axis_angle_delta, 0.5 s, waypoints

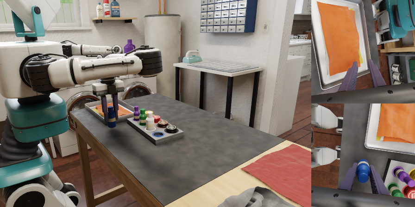R 323 -77 64, 0 0 -100, 100 -5 0, 36. L 420 236 108, -55 -11 -83, -83 4 55, 32. Base. Camera -97 -976 448, 57 76 -31, 79 -61 -3

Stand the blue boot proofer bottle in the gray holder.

right position: 1.9 -14.7 2.9; gripper: 3.3
left rotation: 0.04 -1.00 -0.02 0.1
base: 0.0 0.0 0.0
